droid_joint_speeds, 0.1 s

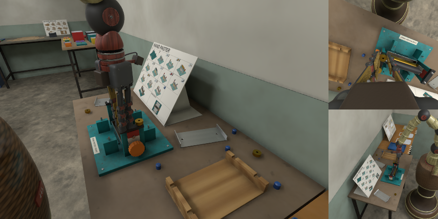R joints -12 3 41 112 1 25 163, 428 91 141, -1 0 -100, -47 88 1, 23. Torso joints 272. Base. Camera 388 -384 433, 30 82 -49, 93 -36 -3

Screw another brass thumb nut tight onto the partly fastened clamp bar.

[0.00, 0.00, 0.00, 0.00, 0.00, 0.00, 0.00, 0.71, 0.000, 0.000, 0.000, 0.00]
